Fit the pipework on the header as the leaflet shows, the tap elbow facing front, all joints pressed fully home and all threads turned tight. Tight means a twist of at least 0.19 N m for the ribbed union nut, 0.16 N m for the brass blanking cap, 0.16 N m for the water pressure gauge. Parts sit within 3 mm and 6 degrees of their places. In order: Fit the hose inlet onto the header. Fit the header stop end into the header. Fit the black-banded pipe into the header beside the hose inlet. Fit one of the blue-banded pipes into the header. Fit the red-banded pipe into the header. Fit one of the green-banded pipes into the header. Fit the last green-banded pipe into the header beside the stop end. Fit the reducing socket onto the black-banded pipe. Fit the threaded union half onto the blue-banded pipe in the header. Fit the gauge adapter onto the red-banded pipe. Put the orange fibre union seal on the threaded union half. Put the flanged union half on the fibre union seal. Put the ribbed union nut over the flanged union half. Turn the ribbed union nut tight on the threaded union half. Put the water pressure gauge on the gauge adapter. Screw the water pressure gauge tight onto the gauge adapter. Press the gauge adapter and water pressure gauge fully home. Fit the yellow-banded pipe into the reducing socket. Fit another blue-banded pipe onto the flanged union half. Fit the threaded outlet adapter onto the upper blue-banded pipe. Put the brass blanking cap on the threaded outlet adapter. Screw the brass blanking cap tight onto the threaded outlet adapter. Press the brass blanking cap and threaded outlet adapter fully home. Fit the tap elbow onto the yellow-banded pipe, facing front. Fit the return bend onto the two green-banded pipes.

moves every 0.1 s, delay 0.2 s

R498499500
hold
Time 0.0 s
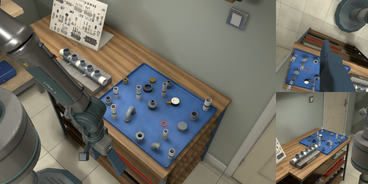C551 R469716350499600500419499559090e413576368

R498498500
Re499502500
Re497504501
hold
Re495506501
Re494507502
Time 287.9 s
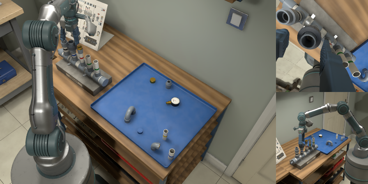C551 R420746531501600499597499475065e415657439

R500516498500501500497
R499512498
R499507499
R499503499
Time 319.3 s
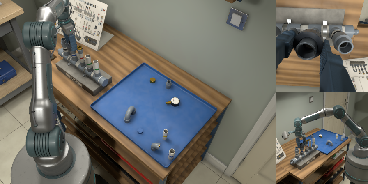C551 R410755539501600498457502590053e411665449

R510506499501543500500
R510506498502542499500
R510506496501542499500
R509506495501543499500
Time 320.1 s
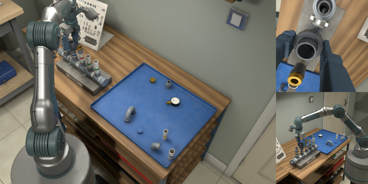C551 R417755538499600499567501574053e415664447

R504506490500537498500
R503506491500532499500
R502506492499524499500
R501506494499517499500
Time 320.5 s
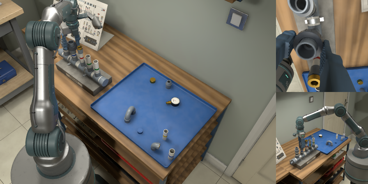C551 R419755535499600500595501532053e415662445

R500506495499509498500
hold
hold
hold
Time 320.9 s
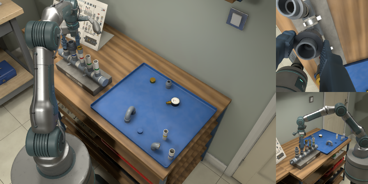C551 R419755534499600500599500516053e415661444

R501501498499500499510
R501497499
R501496499
R501493498
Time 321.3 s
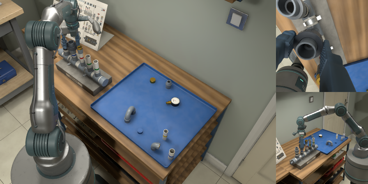C551 R420755534500600499599501516064e415661444

R502486498
R503477499
R502473499
R501477499500499500500
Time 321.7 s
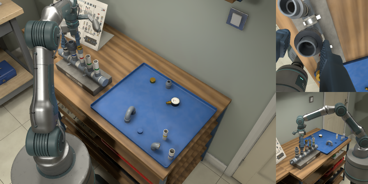C551 R420751534500600499599500516063e415660443

R500486501500492500500
R499495503500483500500
R497499506500472500500
R495499508500463500500
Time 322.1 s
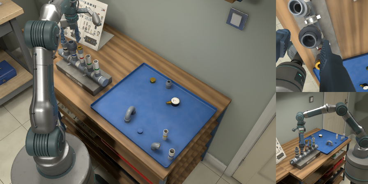C551 R420745535500600499596500527063e415660443

R493498509501453500500
R490499509501446500500
R488499507501441500500
R486499505500440500500
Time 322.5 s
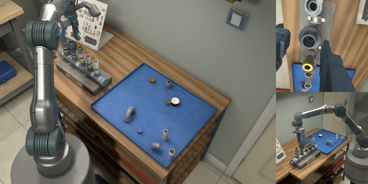C551 R418745539501600499563500578063e414663446

R485498502500440500500
R484499499500441501500
R485498495501441501500
R485498492501440501500
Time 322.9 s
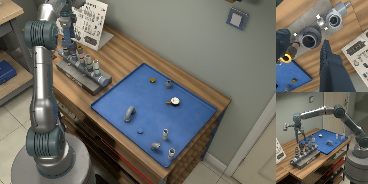C551 R412745541501600499485502599063e412664448

R487498489501440501500
R489499487500440500500
R493499485500441500500
R495498484500441500500
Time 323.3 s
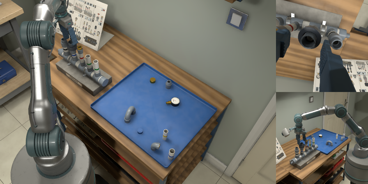C551 R406745537501600500416501555063e410661444

R499498483500441501500
R501498483499440500500
R505499484499440500500
R507499485499440500500
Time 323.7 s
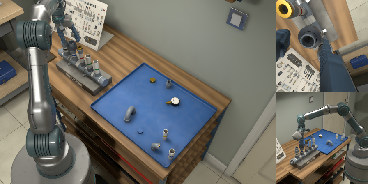C551 R405745531501600500403501475063e409657439

R511498486500441500500
R513498489500441500500
R514498492500440500500
R515499495499440500500
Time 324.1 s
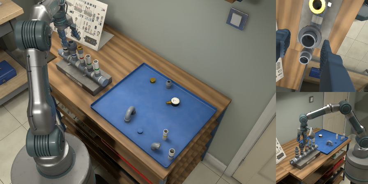C551 R409745526500600500453500412063e411654435

R516499498500440499500
R516499501500441499500
R515499504500441499500
R513499507500442499500
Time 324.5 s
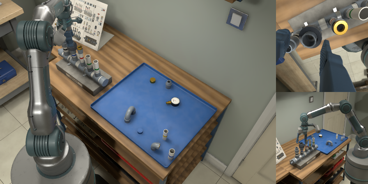C551 R415745526500600500535500406063e413654435

R510499508500447499500
R507498508500456500500
R504498506500467500500
R503500505501476500500
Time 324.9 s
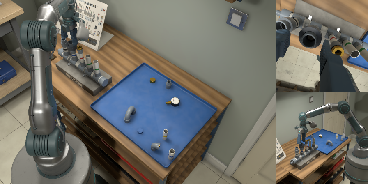C551 R419745530500600499589499454063e415656438

R501506502501487499500
R501514500
R500518499
R500516499
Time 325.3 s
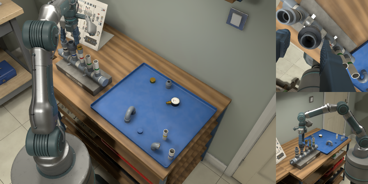C551 R420748531501600499597499475063e415658440

R499512498
R499507498
hold
R500500499
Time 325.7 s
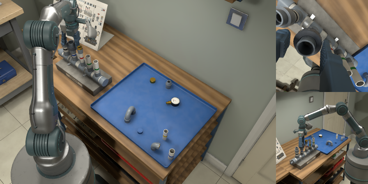C551 R420753531501600499597499474063e415659441

hold
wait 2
R499498499500500500492
R499499499500500500489
R499500499
